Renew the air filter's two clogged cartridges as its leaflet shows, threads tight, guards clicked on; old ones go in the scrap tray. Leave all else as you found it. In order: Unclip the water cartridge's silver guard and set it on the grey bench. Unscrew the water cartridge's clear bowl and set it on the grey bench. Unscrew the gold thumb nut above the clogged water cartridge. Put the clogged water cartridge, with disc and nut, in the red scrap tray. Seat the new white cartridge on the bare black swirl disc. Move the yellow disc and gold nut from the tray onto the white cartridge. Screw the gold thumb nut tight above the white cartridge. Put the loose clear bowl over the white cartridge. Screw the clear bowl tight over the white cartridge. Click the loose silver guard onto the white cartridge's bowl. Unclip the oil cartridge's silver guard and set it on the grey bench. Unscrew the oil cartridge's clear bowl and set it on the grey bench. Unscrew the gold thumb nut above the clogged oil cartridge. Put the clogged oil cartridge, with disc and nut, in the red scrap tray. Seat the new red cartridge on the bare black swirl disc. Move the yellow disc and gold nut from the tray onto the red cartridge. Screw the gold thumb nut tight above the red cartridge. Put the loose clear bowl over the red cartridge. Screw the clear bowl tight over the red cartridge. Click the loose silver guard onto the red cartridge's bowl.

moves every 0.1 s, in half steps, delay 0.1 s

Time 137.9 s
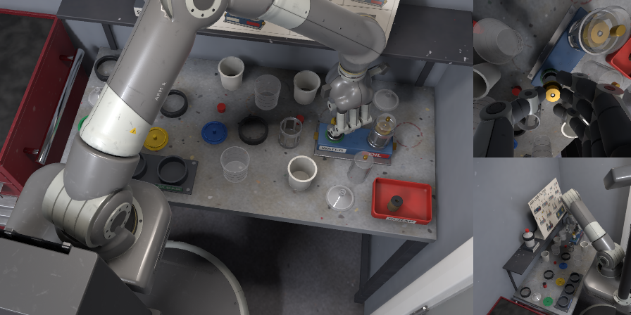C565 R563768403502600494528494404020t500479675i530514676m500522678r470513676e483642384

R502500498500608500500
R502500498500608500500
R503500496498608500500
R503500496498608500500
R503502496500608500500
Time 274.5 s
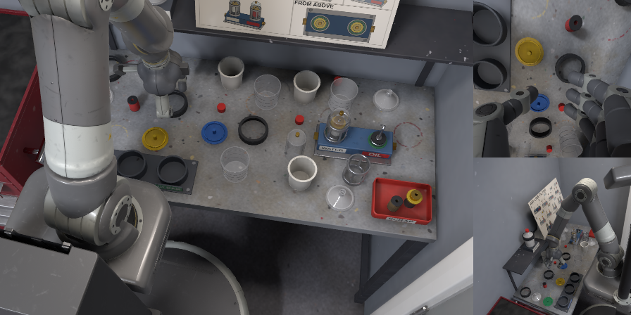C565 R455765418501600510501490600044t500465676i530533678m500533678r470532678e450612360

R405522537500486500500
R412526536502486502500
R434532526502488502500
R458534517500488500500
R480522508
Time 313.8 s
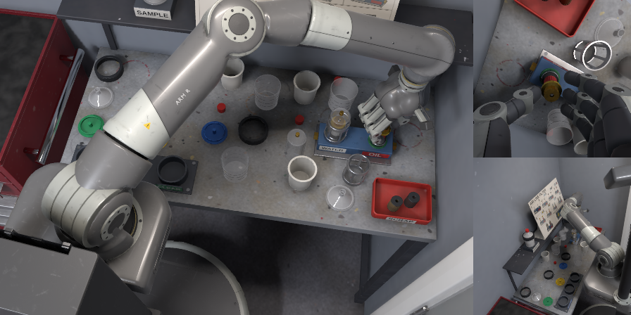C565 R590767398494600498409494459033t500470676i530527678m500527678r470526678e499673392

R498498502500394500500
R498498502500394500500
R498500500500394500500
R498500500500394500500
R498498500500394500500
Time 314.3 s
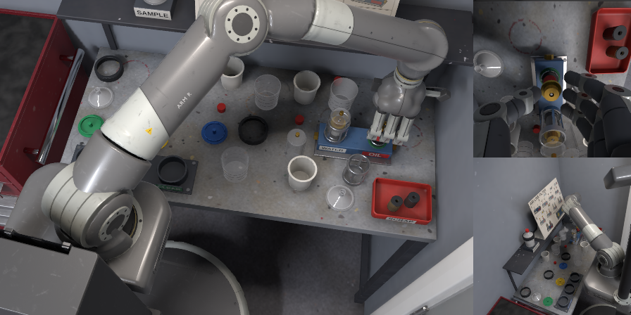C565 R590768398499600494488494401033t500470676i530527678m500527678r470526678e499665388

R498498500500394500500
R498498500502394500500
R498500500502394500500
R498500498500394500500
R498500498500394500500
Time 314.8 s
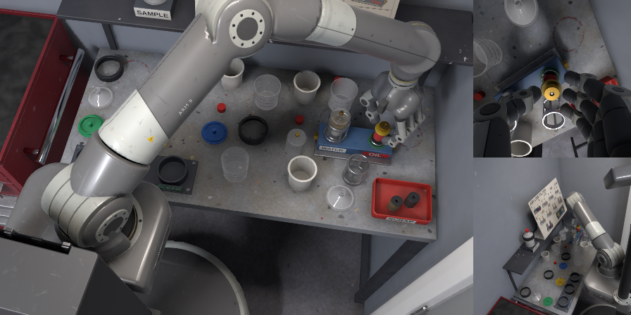C565 R589768398504600496579494439033t500470676i530527678m500527678r470526678e500655380

R498498498500394500500
R500498498500394500500
R500498498500394500500
R500500498500394500500
R500500498500396500500
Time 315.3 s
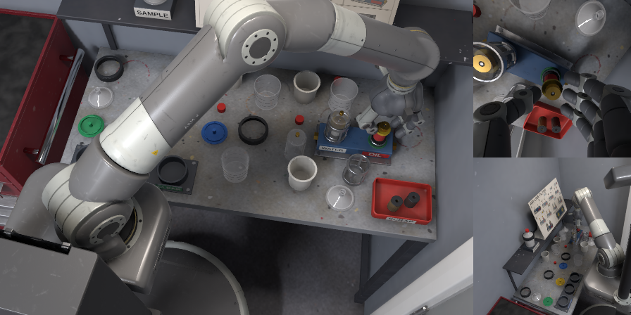C565 R589767398506600502593494536033t500470676i530527678m500527678r470526678e505648369

R500500498500396502500
R502500498500396502500
R502500498500398500500
R502500500502400500500
R502500500500400500500
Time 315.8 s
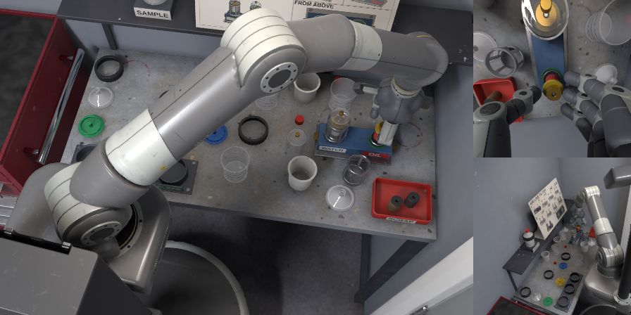C565 R590767398502600505519494598033t500470676i530527678m500527678r470526678e511648358

R502500500500400500500
R502500502500398500500
R500500500500398500500
R500500500500400500500
R500500500500400500500
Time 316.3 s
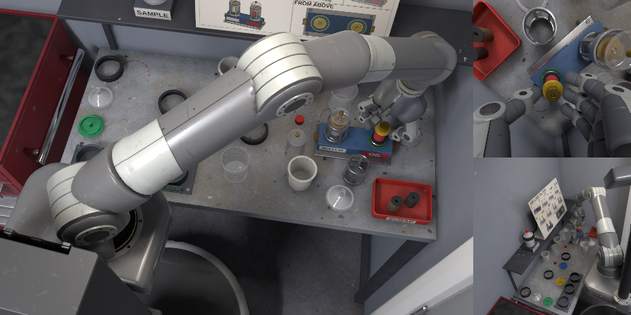C565 R590767398497600505430494571033t500470676i530527678m500527678r470526678e517652351

R500500502500406502500t500505500i500496500m500495500r500496500
R502500502500434500500t500512500i500489500m500488500r500489500
R502500502500462500500i500489500r500489500
R498502500500474500500t500501500i500501500m500500499r500500499e508508487
R500502500500476500500t500502498i500503499m500499498r500503499e510510481
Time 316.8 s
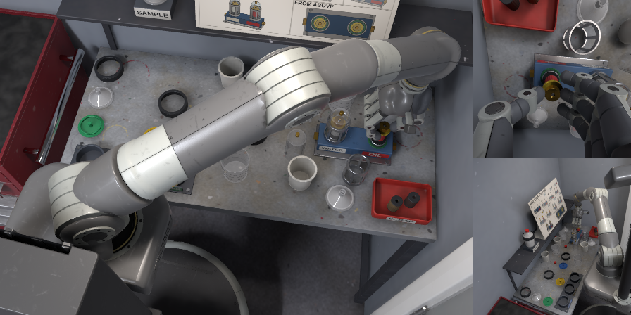C565 R590767398494600501400494507021t500477676i530519678m500522679r470518678e520656348

R500502500500476500500t500506496i500502499m500497497r500502499e509510483
R500500500500476500500t500507496i500498499r500499499
R498500500500476500500t500508497i500496499m500494499r500496499e509508485
R496500501500474500500e522522461
R500498500500482500500e520524459
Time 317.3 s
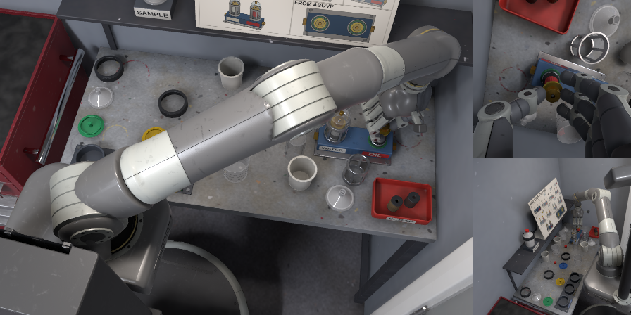C565 R590768398494600499402494483020t500478674i530519677m500522677r470519676e522658344

R502498500
Rm500494498r500499500
Ri500499500m500493498
R500498500
Rt500507498
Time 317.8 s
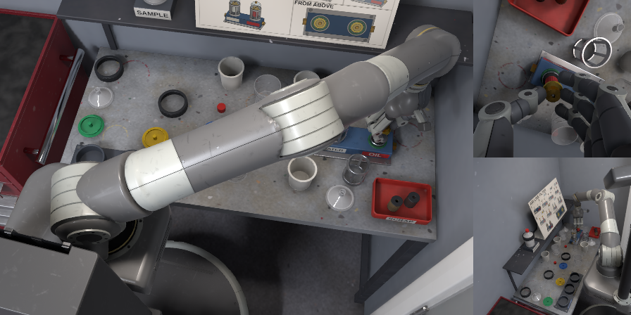C565 R590768398494600499403494476020t500479674i530517676m500522678r470516676e525661339

hold
Rr500499500
Ri500499500m500492498
Rt500507498
R500496502
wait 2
R498498500500542500500
R498498498500582500500t500508497i500499500m500490497r500499500
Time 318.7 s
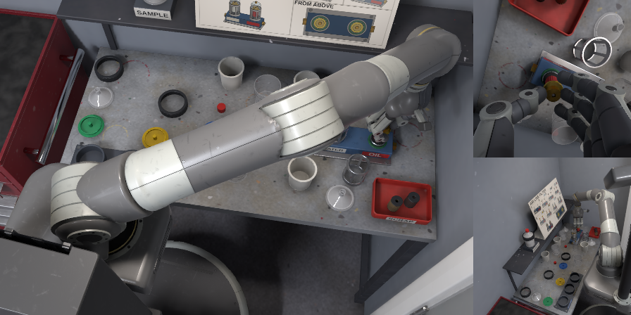C565 R591767398494600499402494480020t500479675i530516676m500523678r470515676e525661339

R496498497500598500500e482472519
R496500497500604500500e469460547
R498498498500606500500e466462551
R498498498500604500500
R498498498500602500500
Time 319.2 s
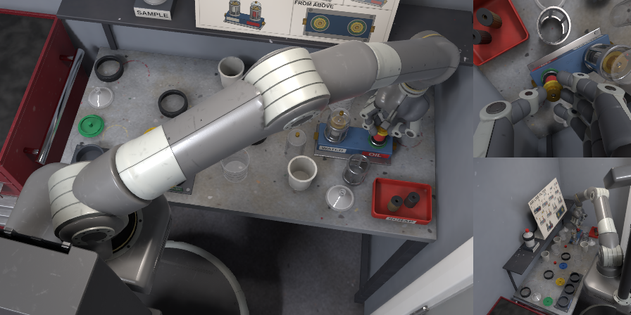C565 R590768398496600504428494569020t500480675i530515676m500523678r470515676e519654347

R498498498500600500500
R498498498498600500500
R498498500498602500500
R498498500498602498500
R498498500500600498500
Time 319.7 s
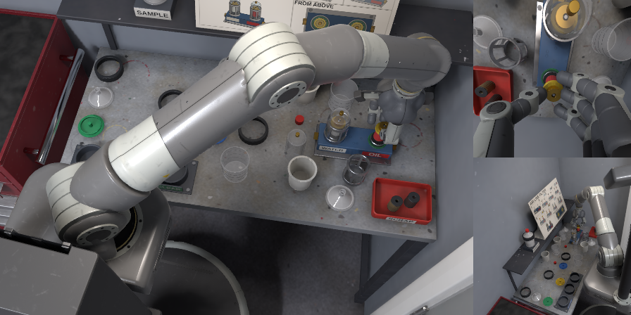C565 R589768398501600506517494598020t500480675i530515676m500523679r470515676e514649353

R498498500500602500500
R498498500500602500500
R500498500498602500500
R498498500498604500500
R500500500500606500500
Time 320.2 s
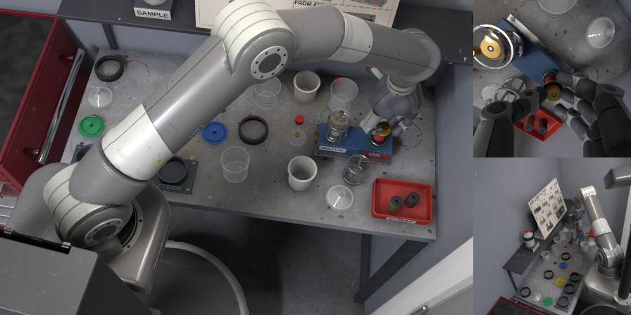C565 R589767399506600502591494540020t500480675i530515676m500523679r470515676e507647364

R500498498500606500500
R500498498500606500500
R500500498500608502500
R500500498498608502500
R500500498498606500500
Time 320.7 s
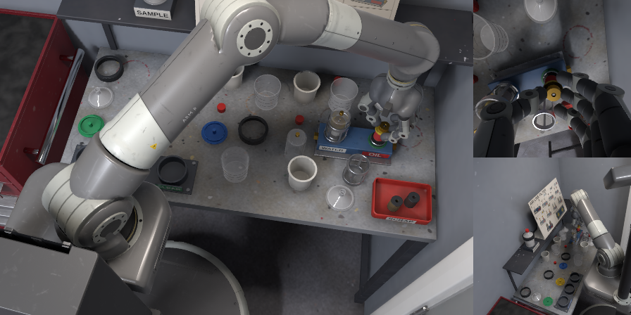C565 R589767399504600497582495442020t500480675i530515676m500523679r470515676e502652375

R500500498500606500500
R500500498500606500500
R500500498500606502500
R501500496500608502500
R501500496500608502500
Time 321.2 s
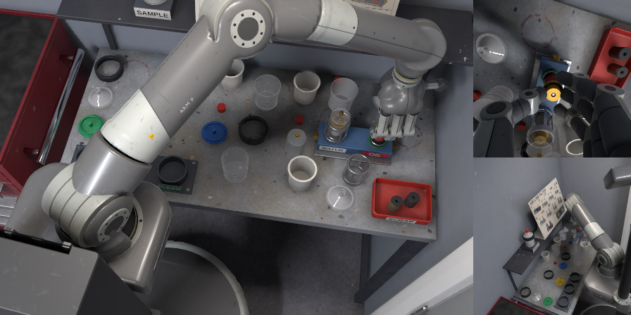C565 R590767399499600495493495400020t500479675i530515676m500523679r470515676e500660384

R501500496500606500500
R499500496500606500500
R499500496500606502500
R499500496500606502500
R499500496500606500500
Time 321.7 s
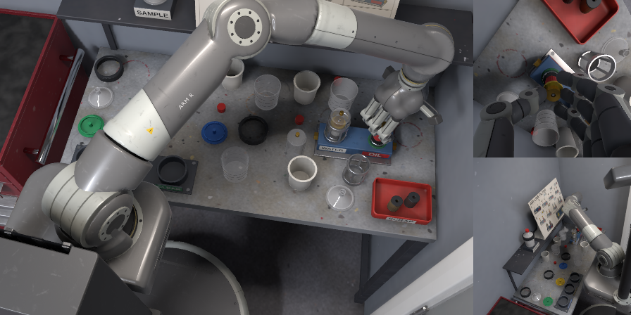C565 R591768399495600498411494454020t500480675i530515676m500523679r470515676e500669389

R498500498500598500500
R498498498500574500500
R498500498500556500500
R498500498500550500500
R498500498500546502500t500505498m500492497e493532517
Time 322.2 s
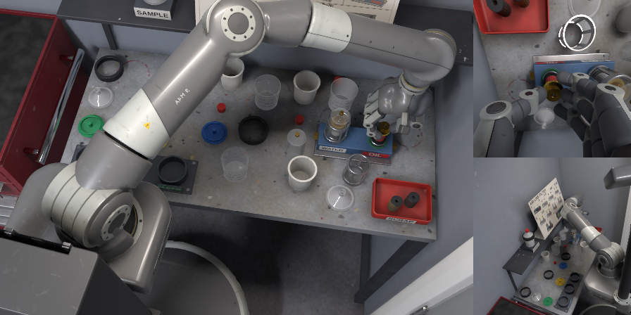C565 R590768398495600502404494528020t500480675i530515676m500523679r470515676e499673392

R498498500500528500500t500502499m500497499e490538522
R498498502t500499500i500501500m500501500r500501500
R498498500500500500500t500498500i500503500m500502500r500502500
R498500500t500497500i500504500m500504500r500504500
Rt500496500i500505500m500505500r500505500
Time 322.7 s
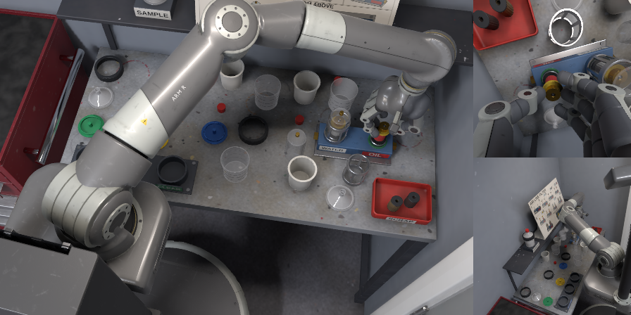C565 R590767398495600503411494544024t500477675i530516676m500525679r470516676e497679396

Rt500494500i500508501m500503500r500508501
Ri500507502m500501500r500508502
Ri500506502
Rr500504501
Rm500499499
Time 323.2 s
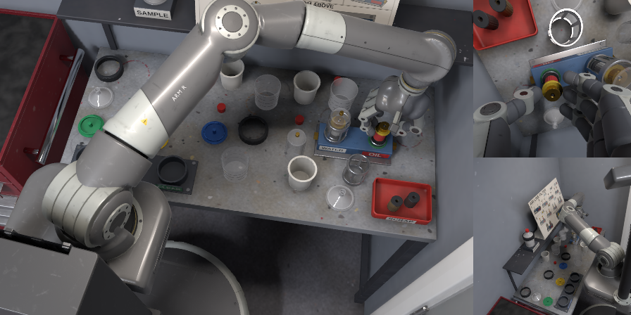C565 R590768398495600503410494544033t500471675i530526678m500528679r470525678e497679396

R500500498i500501500
Rt500499501
hold
hold
R500500502500454500500
R500500502500408500500e508486489
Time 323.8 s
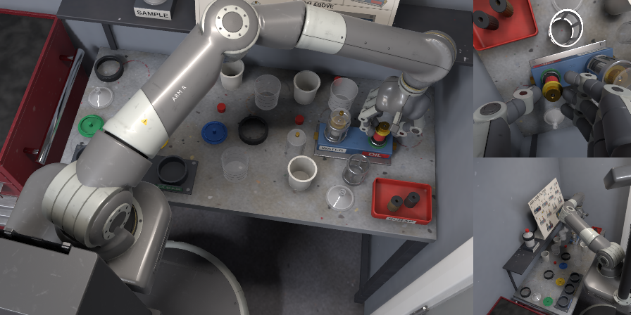C565 R590768398495600503408494540033t500470676i530527678m500527678r470527678e497679396

R502498500500394500500
R500500502500394500500
R500498502500394500500
R500498502500394500500
R498498502500394500500
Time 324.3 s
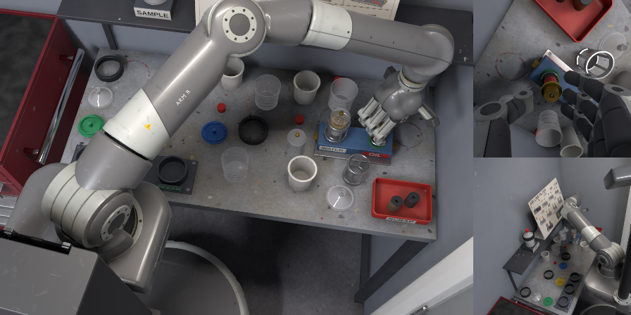C565 R590768398495600497418494443033t500470676i530527678m500527678r470527678e499673392

R498500502500394500500
R498498502500394500500
R498500500500394500500
R498500500500394500500
R498498500500394500500
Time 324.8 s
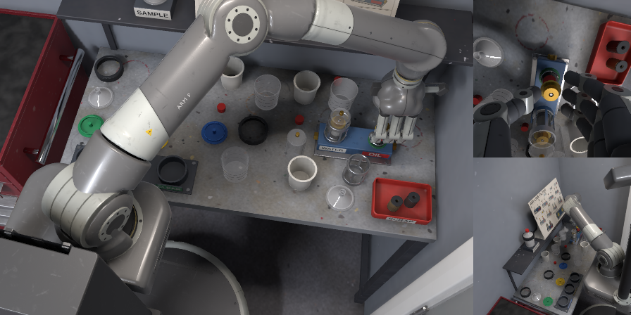C565 R590768398500600494507494400033t500470676i530527678m500527678r470527678e499664388

R498498500500394500500
R498498500502394500500
R498500498500394500500
R498500498500394500500
R498500500500394500500
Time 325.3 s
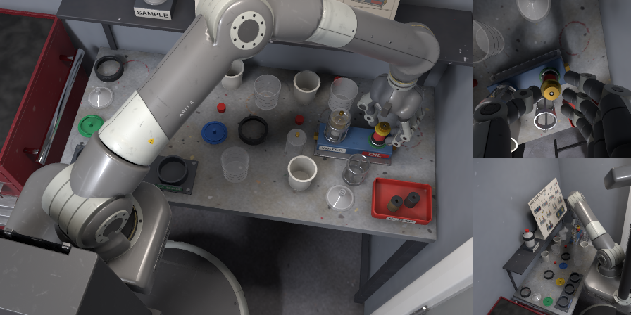C565 R589768398505600497589494454033t500470676i530527678m500527678r470527678e500655380

R498498498500394500500
R498498498500394500500
R500498498500394502500
R500500498500394502500
R502500498502396500500
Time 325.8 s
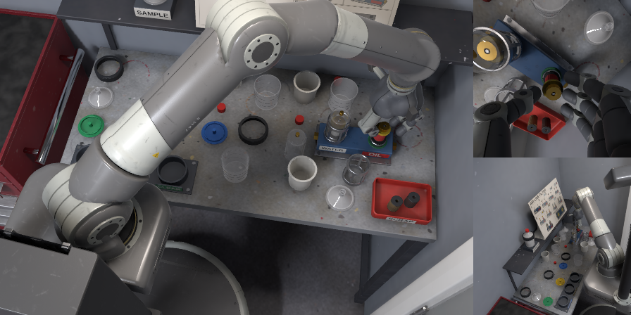C565 R589768398505600502585494553033t500470676i530527678m500527678r470527678e505649369

R500500498502398500500
R500500498500398500500
R502500498500398500500
R502500500500400500500
R502500500500400500500
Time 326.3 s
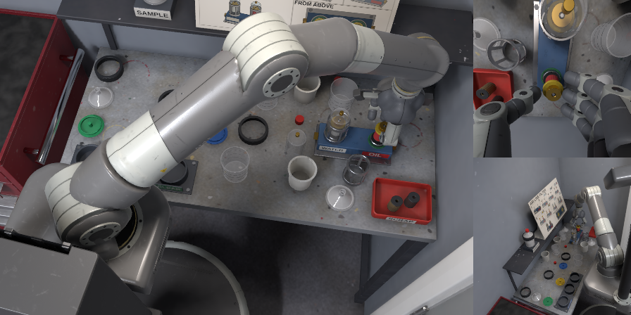C565 R590768398501600506502494600033t500470676i530527678m500527678r470527678e512648357

R500500500500398502500
R502500500500398500500
R502500500500400500500
R502500500500400500500
R500500502500398500500
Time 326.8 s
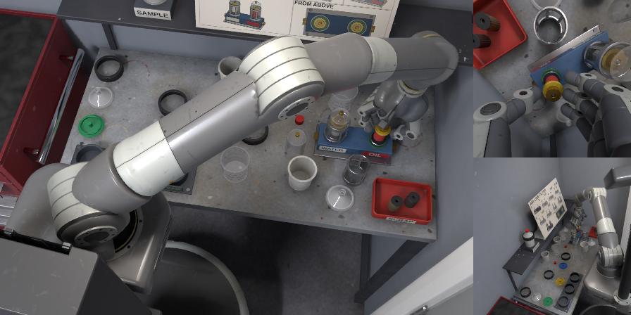C565 R590767398496600504419494558033t500470676i530527678m500527678r470527678e517653351

R500500502500416500500t500509500i500491500m500492500r500492500
R500500502500448500500t500513500i500488500m500489500r500488500
R500500502500470500500t500513500i500488500m500489500r500488500e508508489
R500500500500476500500t500501499i500501500m500501500r500502500
R500502500500476500500t500506496i500502499m500498498r500502499e511510484
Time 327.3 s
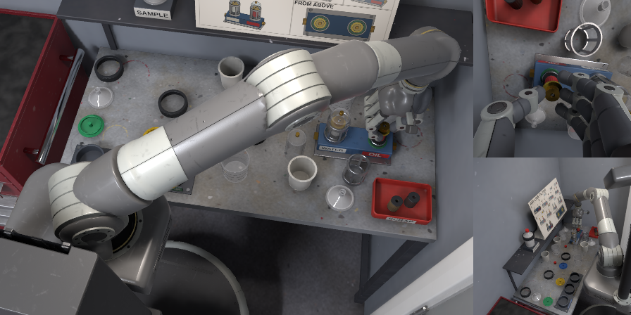C565 R590767398494600501400494503021t500478677i530516678m500522679r470516678e520656348

R498502502500474500500t500512493i500499497m500493496r500499497
R498500502500474500500t500515493i500495497m500491496r500495497e508508489
R496500501500476502500t500516494i500493498m500489497r500493498e514516478
R496498501500478500500e522524459
R498496502500488500500
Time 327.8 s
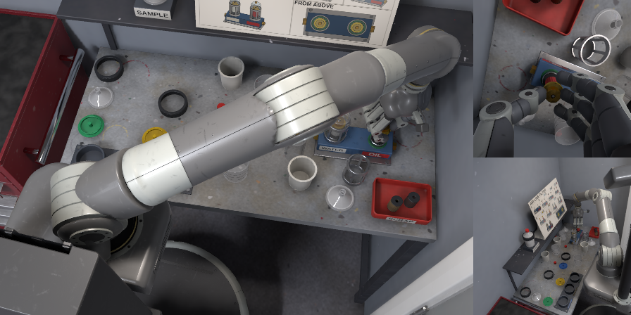C565 R591768398494600499402494479019t500480675i530513675m500522678r470513675e523659343

R498498502t500515494i500498500m500487496e507510485
R498498502500500500500t500515494r500499500
Rm500486496r500499500
hold
Ri500499500m500485496r500499500
R496498501500510500500m500485495
